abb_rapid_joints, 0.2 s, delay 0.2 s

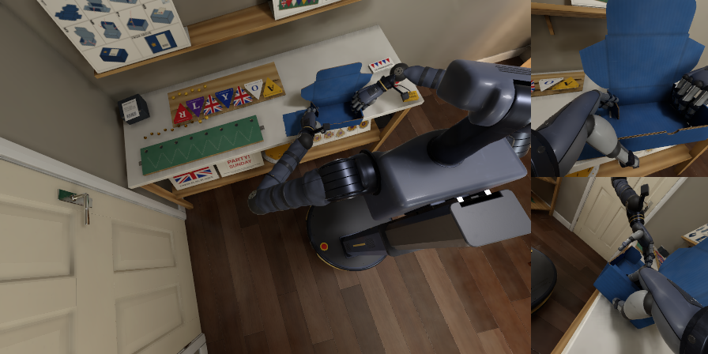R joints 53 41 -77 86 114 -54 -77, 474 -92 781, -3 22 -97, -14 96 22, 3, tips 16 45 122, 21 65 125, 4 61 125, -12 60 121, -28 62 109. L joints 10 48 -46 117 6 -31 85, 467 105 802, 19 -63 -75, -98 -7 -19, 96, tips 15 15 122, 21 -109 123, 4 -109 124, -12 -109 120, -28 -107 100. Torso joints 679. Base. Camera -86 407 1806, 33 2 -94, -24 -97 -10
T_ROB_R: MoveAbsJ [53.4,41.5,-76.7,85.6,113.7,-54.1,-76.7], vmax, fine, tool0;
T_ROB_R: g_MoveTo 3.2;
T_ROB_R: Set_thumb [16.4,45.1,122.1];
T_ROB_R: Set_index [21.1,65.3,125.1];
T_ROB_R: Set_middle [3.9,61.4,125.0];
T_ROB_R: Set_ring [-12.5,60.0,121.1];
T_ROB_R: Set_little [-27.6,61.9,108.8];
T_ROB_L: MoveAbsJ [10.0,48.5,-46.5,117.4,6.1,-30.5,84.9], vmax, fine, tool0;
T_ROB_L: g_MoveTo 96.0;
T_ROB_L: Set_thumb [15.3,15.1,121.6];
T_ROB_L: Set_index [21.3,-108.8,122.7];
T_ROB_L: Set_middle [3.8,-108.6,124.1];
T_ROB_L: Set_ring [-12.4,-109.3,120.2];
T_ROB_L: Set_little [-27.9,-107.4,100.1];
Set_torso [678.9];
Set_base [0.0,0.0,0.0];

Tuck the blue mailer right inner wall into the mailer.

T_ROB_R: MoveAbsJ [52.5,41.5,-75.3,84.6,116.1,-55.1,-79.3], vmax, fine, tool0;
T_ROB_R: g_MoveTo 0.0;
T_ROB_R: Set_thumb [20.2,75.8,103.3];
T_ROB_R: Set_index [19.8,43.9,117.0];
T_ROB_R: Set_middle [4.5,49.9,120.1];
T_ROB_R: Set_little [-27.6,61.2,108.8];
T_ROB_L: MoveAbsJ [10.6,48.5,-47.2,116.8,7.4,-30.9,84.8], vmax, fine, tool0;
T_ROB_L: Set_thumb [15.3,15.2,121.5];
T_ROB_L: Set_index [10.8,-103.8,123.0];
T_ROB_L: Set_middle [9.8,-109.6,124.1];
T_ROB_L: Set_ring [-12.4,-108.9,120.2];
T_ROB_L: Set_little [-28.0,-107.1,100.5];
